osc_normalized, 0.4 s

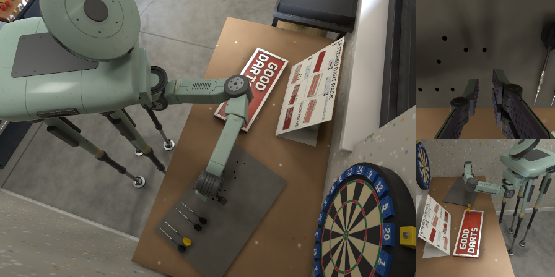R 389 -417 80, -6 6 -100, -71 -70 0, 18. Base. Camera 406 -584 1096, 2 37 -93, 99 -11 -3

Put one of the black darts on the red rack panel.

[-0.381, -0.288, -0.067, -0.005, 0.000, 0.013, 0.70, 0.000, 0.000, 0.000]
